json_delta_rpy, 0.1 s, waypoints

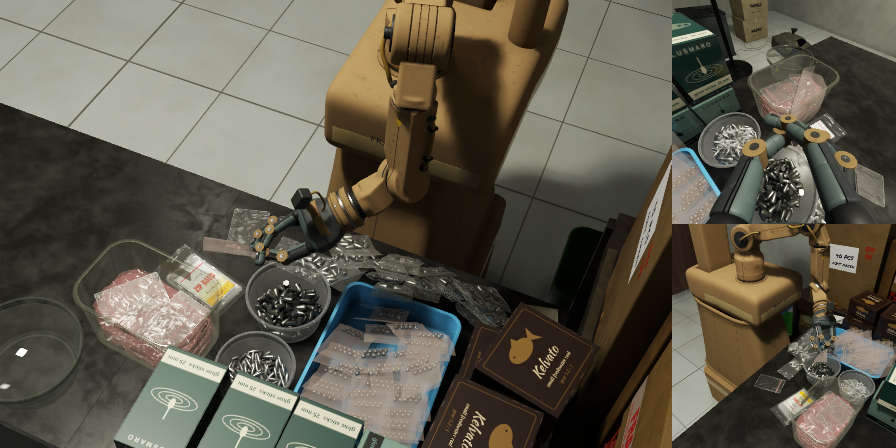R 450 -75 174, 60 -67 -43, -70 -70 12, 0, tips 0 15 114, 10 -12 117, -10 23 122. Camera 1074 286 1140, -58 -23 -78, -40 91 3

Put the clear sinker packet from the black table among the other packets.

{"arm": {"position": {"x": 27.0, "y": 63.2, "z": -8.7}, "rotation": {"roll": 1.1, "pitch": 1.0, "yaw": 14.0}, "thumb": {"thumb_x": 0.0, "thumb_y": 14.3, "thumb_z": -13.0}, "index": {"index_x": 0.0, "index_y": -14.0, "index_z": -10.6}, "middle": {"middle_x": 0.0, "middle_y": -20.8, "middle_z": -8.0}}}
